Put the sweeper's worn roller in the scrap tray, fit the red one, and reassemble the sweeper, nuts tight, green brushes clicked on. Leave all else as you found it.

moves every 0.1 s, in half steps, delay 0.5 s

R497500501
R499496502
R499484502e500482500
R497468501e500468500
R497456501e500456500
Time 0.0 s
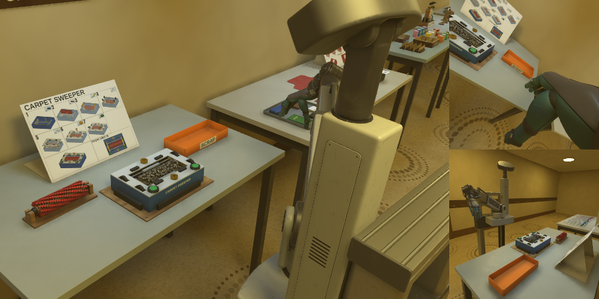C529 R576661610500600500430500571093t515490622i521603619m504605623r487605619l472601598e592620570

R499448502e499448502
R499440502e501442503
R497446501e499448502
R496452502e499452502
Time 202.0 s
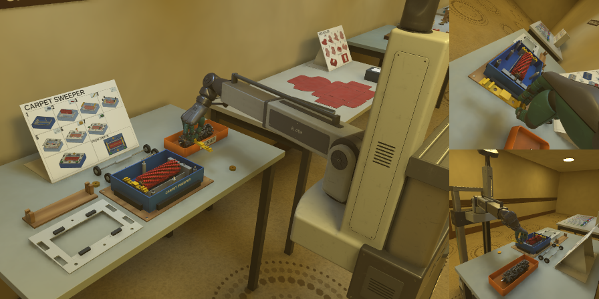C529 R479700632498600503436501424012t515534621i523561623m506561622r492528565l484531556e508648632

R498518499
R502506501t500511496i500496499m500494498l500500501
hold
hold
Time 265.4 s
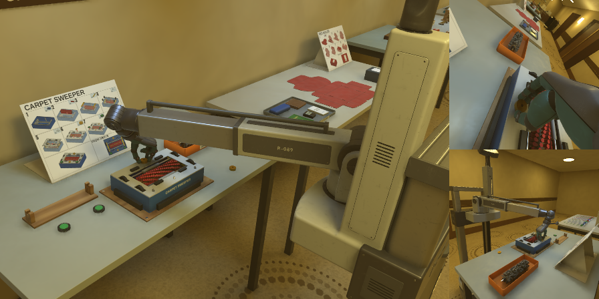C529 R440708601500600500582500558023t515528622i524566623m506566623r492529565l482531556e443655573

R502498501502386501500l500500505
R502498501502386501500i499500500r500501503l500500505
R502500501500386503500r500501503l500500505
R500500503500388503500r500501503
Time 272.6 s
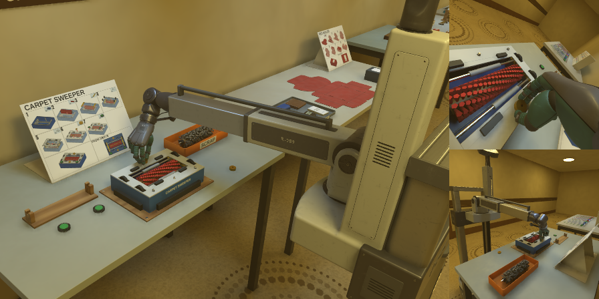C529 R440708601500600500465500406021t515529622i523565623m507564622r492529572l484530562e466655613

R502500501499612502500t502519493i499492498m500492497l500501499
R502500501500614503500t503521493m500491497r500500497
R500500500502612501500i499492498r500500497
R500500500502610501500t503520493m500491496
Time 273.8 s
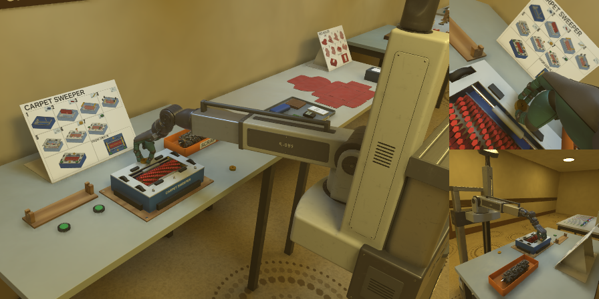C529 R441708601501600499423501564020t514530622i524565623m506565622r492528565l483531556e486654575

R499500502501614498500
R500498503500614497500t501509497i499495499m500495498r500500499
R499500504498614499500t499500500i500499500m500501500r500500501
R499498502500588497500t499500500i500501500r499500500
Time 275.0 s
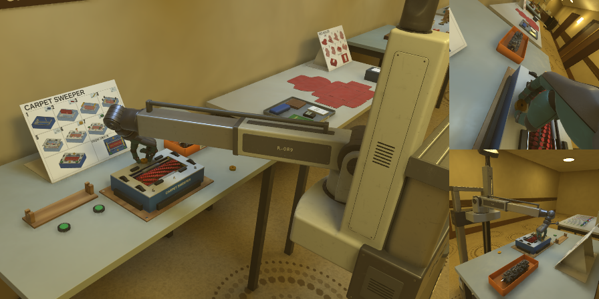C529 R440707601500600500567501574024t515528622i524568623m505567623r492528565l483531557e448655569

R502500501500388503500m501500500l500501509
R502500501499388502500r500501503l500500504
R502498504500392503500r499501503
R502498504500392503500r499501503l500500502
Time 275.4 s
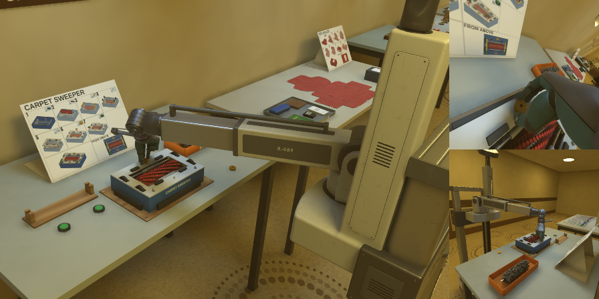C529 R440707601501600499491501600031t515524622i524570623m506571623r492528567l483531558e469654565

R502498504499392502500r499501503l500501502
R499498504499392502500m500501500r500501503l500501502
R499500504497390503500r500501503l500501502
R499500504496386502500l500501504
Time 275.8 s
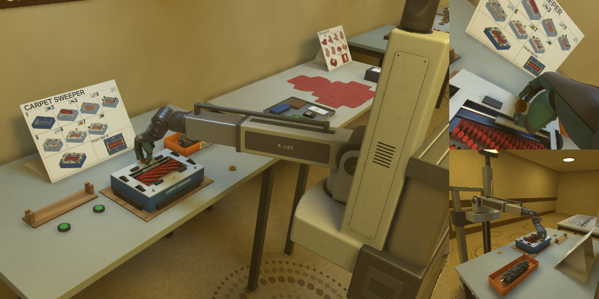C529 R440707601502600500421501562032t515524622i524571623m506571623r492530573l483531565e486654575

R497500503497386500500
R499502502497386500500t500502500i500497500m500498500
R500504503497386500500t500505500i500495500m500494500
R502502504497404500500i500495500m500494500
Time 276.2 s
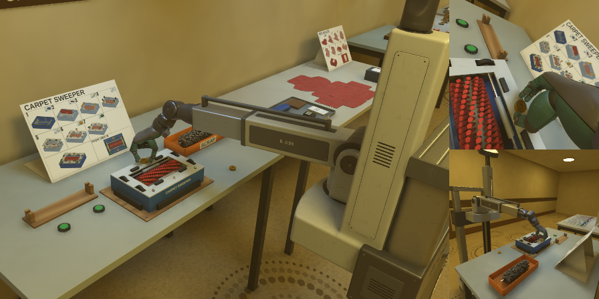C529 R441707601501600501403501476032t515524622i524571623m507572623r491531578l482532568e487654593

R500500503498448499500t500499500i500494500m500495500
R499500502498482499500i500495500m500495500
Rt500506498i500497499m500498499r500500498
R500500503498500499500t501515496i499494499m499495498r500499496l501499497
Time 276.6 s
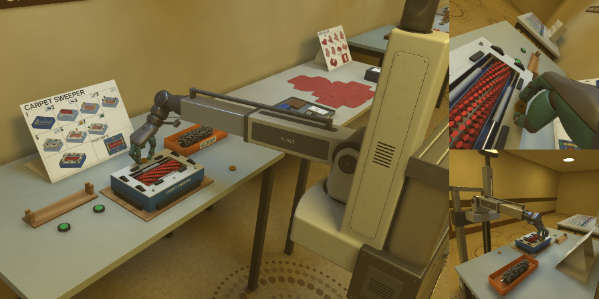C529 R440708601500600501444501417028t515526622i524569623m506570623r491532579l482532570e473655610

R500500503498518499500l501499496
R502500501500560500500t501514496i499494498m500494498r500499496
R500500500500596500500i499493498r500499496l501499496
R502500501500610500500t502517495i498491497m500492497r500499496l501500496
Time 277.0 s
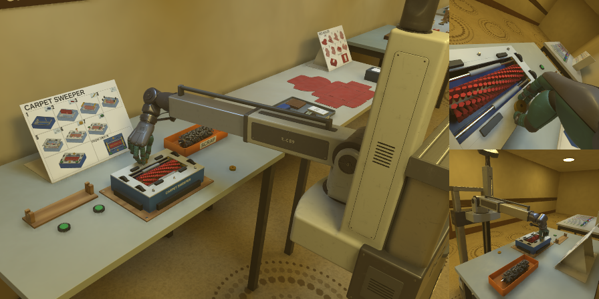C529 R440708601499600501465500406022t515527621i524564623m506564623r491532578l482532570e466655613

R502500501500612500500t503519494i498490498r500499496l501500496
R500498500502614501500t504521493i498489497m499490496r500499496l501500496
R500498500502614501500r500499496l501500496
R500500500502610501500r500499496
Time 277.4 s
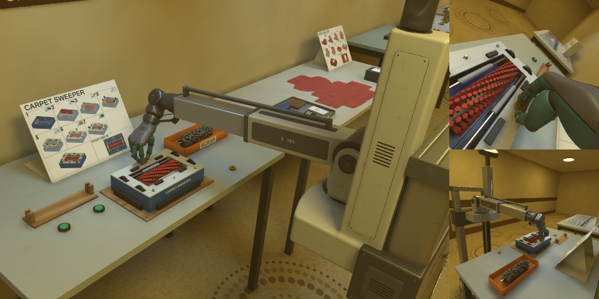C529 R440708601501600500432501427020t514528621i524564623m506564622r491530574l483531565e476655608

R500500500502608501500r500499496l500500497
R500498500502606501500r500500496
R500498500503608500500
R500498500503610500500i498488497r500500497
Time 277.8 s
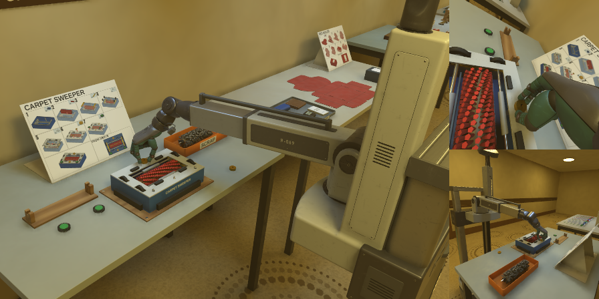C529 R440708601501600499400501501019t514529622i524564623m506564622r492529570l484531560e488655591

R499498502503614500500
R499498502501612498500
R499498502501614498500
R499498502503614497500
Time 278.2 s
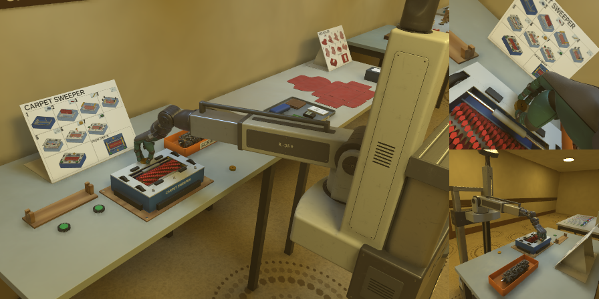C529 R441708601500600498431502572019t515530622i524564623m505564622r492529566l483531556e484654573

R499498502501612496500t502514495i498491498m500493497
R499498502500612497500t501504499i500497499m500498499r500500499
R499498502498602499500t500499500i500501500m500501500r500500501
R499496502500562497500r499500500
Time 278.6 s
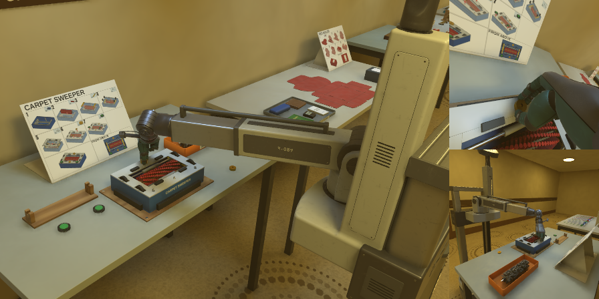C529 R441708601499600499507501600019t515530622i524564623m505564622r492528565l483531556e466655564

R500496503498512496500t500499500i500501500r500500499
R502496501498454499500m500500499r500500499
R502494501500410500500t501497500i500503500m500502500
R502496501500390500500t501496500i500505500m500505500r500500503l499500504
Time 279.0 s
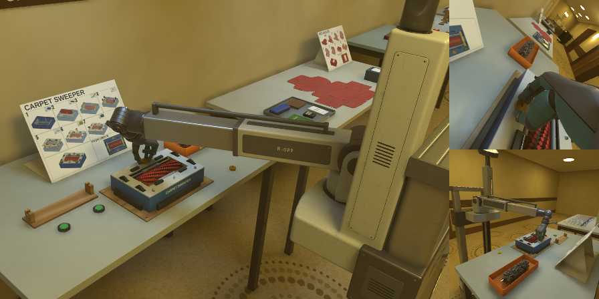C529 R440708601499600500577501564022t514529622i524566623m505566623r492528565l483531556e445655571

R502498501500386500500l499500506
R502500501500386500500t500498500m501503500r500502508l499501510
R502500501502386501500r500502507l500500505
R502500501500386503500i499500500r500501505l501500506
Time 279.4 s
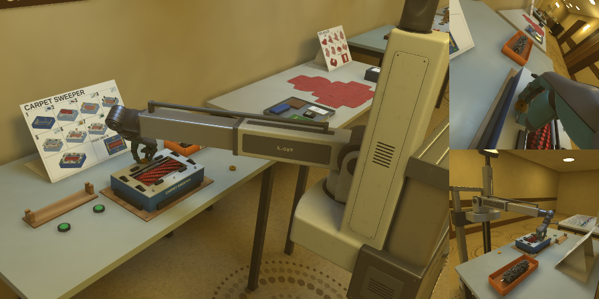C529 R440707601500600500559501581025t514527622i524567623m505567622r492528565l483531556e450654568

R502498501500388503500r500501503l500500505
R502498501500390503500r500501503l500501505
R502498504500390503500
R502500504500392503500r499501501
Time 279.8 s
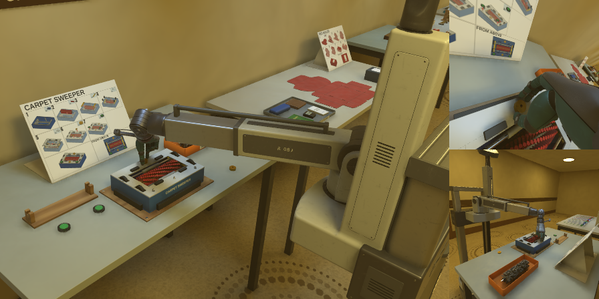C529 R440707601501600499479501598033t515524622i524571623m506572623r492530573l482531565e472654565

R500500503499392502500l500501501
R500498503499392502500
R499498504499388502500
R499500504497386500500
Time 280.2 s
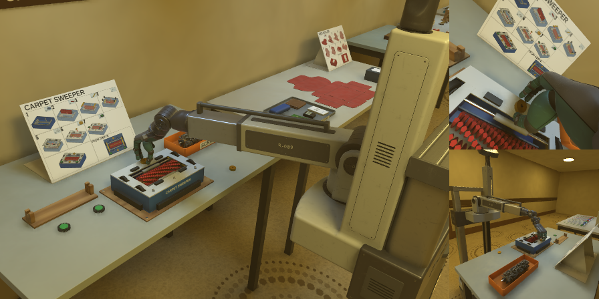C529 R441707601501600500410501543033t515524622i523571623m506572623r492531578l482532570e487654577

R499502504497386500500t500501500i500499500m500499500
R500504503497386500500t500505500i500495500m500496500
R500502503497390500500m500492500
R500500503497428500500t500504500i500495500m500496500
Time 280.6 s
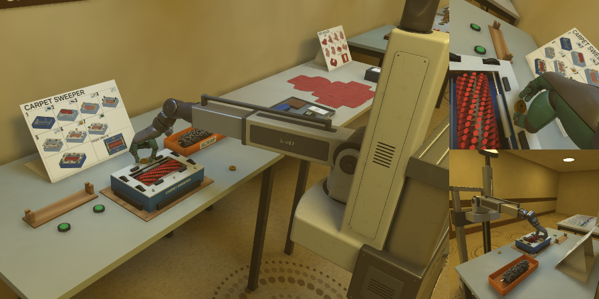C529 R441707601501600501403501474033t515524622i523571623m506572623r491532578l482532570e486654596

R499500502498472499500t500499500i500495500m500495500
R500500500498494499500t500503499i500498500m500499500
Rt501512496i499495498m500495498r500499497l501500498
R500500503498504499500t502521493i499492498m499492497r500499496l502499496
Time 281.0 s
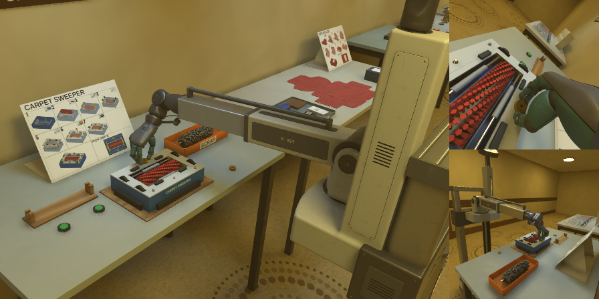C529 R440708601499600501460500409025t515527622i523567623m506566623r491532578l482532570e470655611

R502500501498542499500t503528488i498487496m499487494r500499496
R500500500500586500500t503528488i498486496r500499496l502499496
R500498500500606500500t503528488i498485496m500487494r500499496l501499496
R500498500500612500500r500499496l501499496
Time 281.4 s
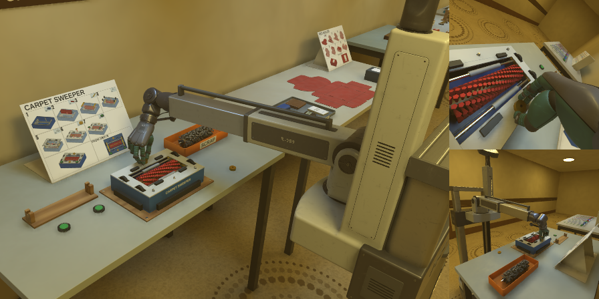C529 R440708601499600500465500406022t515528622i523565623m506565623r491531578l482532570e466655613

R500500500502614501500r500499496l501500496
R500500500502612501500r500499496l501500497
R500498500502610501500r500499496l501500497
R500498500502610501500t505528488r500499496l500500498
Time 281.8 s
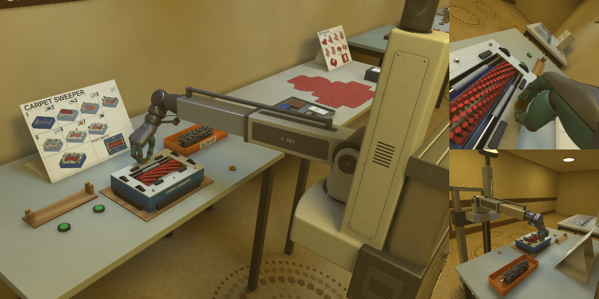C529 R440708601501600500423500436019t515529621i523564623m506563622r491530573l483531564e478655607

R500498500502608501500r500500496
R500498500503608500500r500500496l500501499
R498498499503610500500
R497498500503610500500
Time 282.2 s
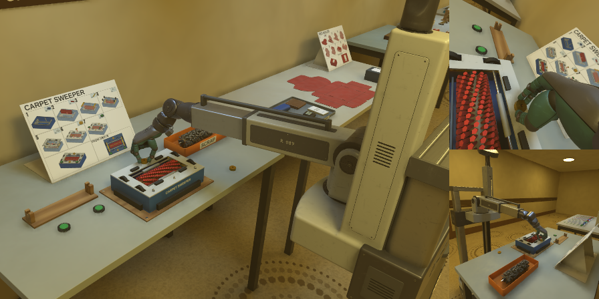C529 R440708601501600499401501513019t514530621i524564623m506564622r491529569l484530559e488655588

R499498502501612498500m499486494r500500497
R499498502501614498500
R499498502501614498500
R499498502501614498500t504525490i498486496m499487495
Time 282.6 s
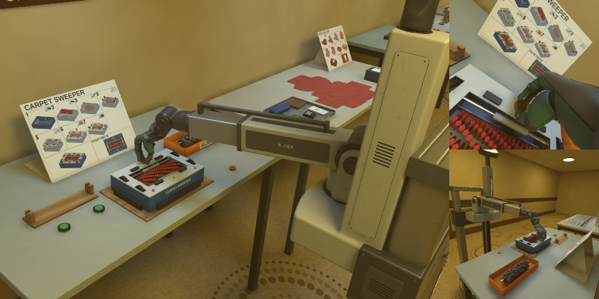C529 R441708601500600499449501586019t514530621i524564623m507564622r492529566l483531557e482654571

R499498502500614497500t502512497i499494499m500494498r500500499
R499498502500612497500t500499500i500501500m501500500r500500501l500500501
R499498502500580497500m501501500l500500501
R500496503498532496500l501500500
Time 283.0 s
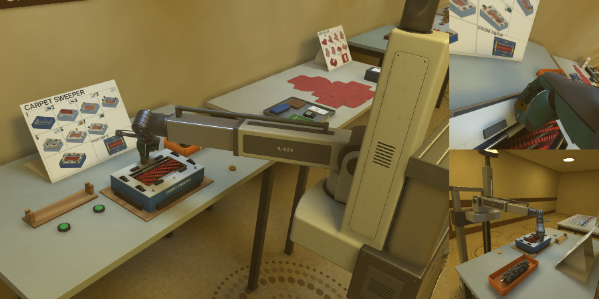C529 R441708601499600499519501598019t515530621i524564623m506564622r492528565l483531557e463655564

R500496503498476499500t500499500i499500500m500500499r500500499l500500499
R500496503498424499500t501499500i500501500m499501499
R502494501500394500500t501495500i500505500m499504500r500500501l500500502
R502496501500388500500m500505500r500500505l501499506
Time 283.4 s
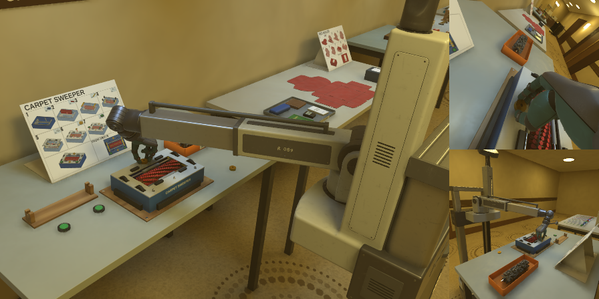C529 R440708601499600500582500558023t514528622i525566623m507567623r492528566l483531557e444655572

R503498500500388500500t500497500r500502509l500500506
R502500501502388501500m500501500l500501509
R502500501500386503500r499502506
R502500501500388503500r499501504l499501507
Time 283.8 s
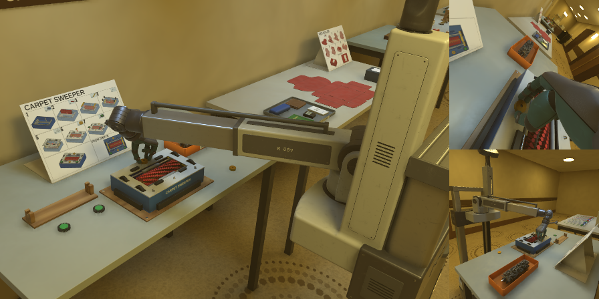C529 R440707601500600499547501588027t515526622i524568623m506569622r492528565l483531556e454654566

R502500501500390503500l500501502
R500500503500392503500r500501501l500501502
R502498504500392503500l500501502
R502498504499392502500
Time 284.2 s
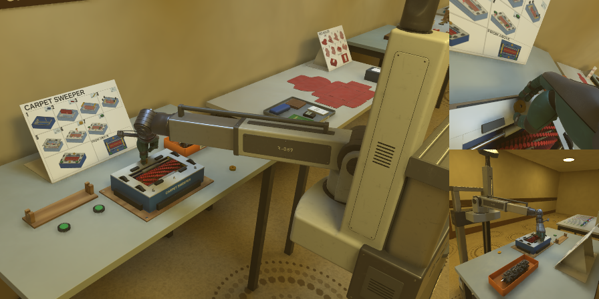C529 R440707601501600499466501594033t515523622i524571623m506572622r492530575l483531566e475654566

R499498504499390502500
R499500504497390503500
R500502503496388502500t500503500i499496500m500498500l500500501
R500504503497386500500t500506500i499494500m500494500
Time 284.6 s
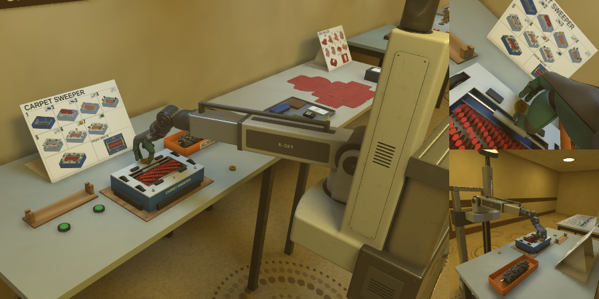C529 R440707601501600500409501541033t515523622i524571623m506572622r491532578l482532569e488654580

R499502504497410500500t500509500i500494500m500491500
R499500504497456500500t500504500i500494499m500496500
Rt500498500i500496500m500496501
Rt501510497i499494499m500497499r500499498l501500499
